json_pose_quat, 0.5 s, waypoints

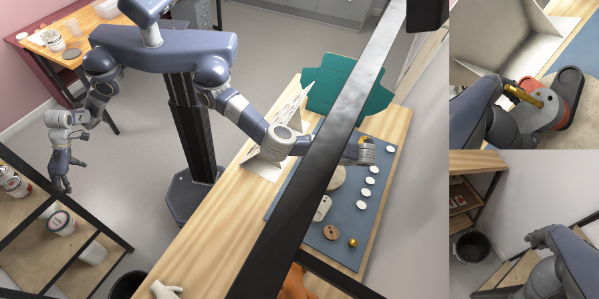R 405 -282 201, 0 0 -100, 100 0 0, 96, tips 15 -12 123, 21 106 124, 4 106 125, -13 107 122, -28 104 102. L 113 652 113, 3 -3 -100, 62 79 0, 49, tips 16 -15 125, 24 -79 125, 6 -78 126, -10 -43 56, -22 -42 51. Base. Camera 745 439 1021, -57 -18 -80, -22 97 -6
{"right": {"position": [0.405, -0.282, 0.201], "rotation": [0.001, -0.707, -0.707, 0.001], "gripper": 0.096, "thumb": [0.015, -0.012, 0.123], "index": [0.021, 0.106, 0.124], "middle": [0.004, 0.106, 0.125], "ring": [-0.013, 0.107, 0.122], "little": [-0.028, 0.104, 0.102]}, "left": {"position": [0.113, 0.652, 0.113], "rotation": [0.017, 0.326, 0.945, -0.008], "gripper": 0.049, "thumb": [0.016, -0.015, 0.125], "index": [0.024, -0.079, 0.125], "middle": [0.006, -0.078, 0.126], "ring": [-0.010, -0.043, 0.056], "little": [-0.022, -0.042, 0.051]}, "base": [0.000, 0.000, 0.000]}

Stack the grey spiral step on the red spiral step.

{"right": {"position": [0.405, -0.281, 0.201]}, "left": {"position": [0.113, 0.652, 0.112], "gripper": 0.054, "thumb": [0.016, -0.012, 0.125], "index": [0.024, -0.082, 0.125], "middle": [0.006, -0.081, 0.126], "little": [-0.021, -0.042, 0.051]}}
